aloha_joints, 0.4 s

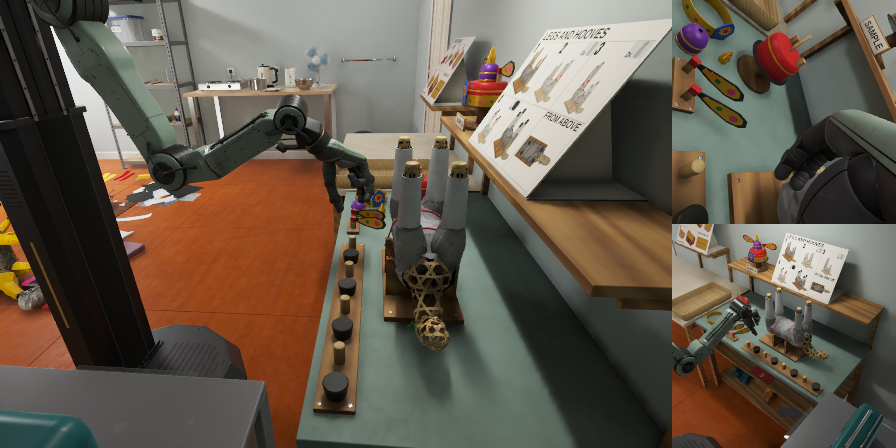R joints 5 19 100 18 -81 -55, 689 10 189, 25 -23 -94, 68 74 0, 64, tips 19 15 149, 30 97 150, 8 98 150, -14 48 79. Torso joints 658. Base. Camera 759 -864 544, -12 89 -43, 99 11 -3
[0.083, 0.325, 1.749, 0.319, -1.422, -0.967, 0.55, 0.019, 0.015, 0.149, 0.030, 0.097, 0.150, 0.008, 0.098, 0.150, -0.014, 0.048, 0.079, 0.658, 0.000, 0.000, 0.000]

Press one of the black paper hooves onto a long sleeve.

[0.088, 0.255, 1.568, 0.350, -1.187, -1.063, 0.56, 0.020, 0.014, 0.149, 0.030, 0.097, 0.150, 0.008, 0.098, 0.150, -0.014, 0.049, 0.079, 0.659, 0.000, 0.000, 0.000]
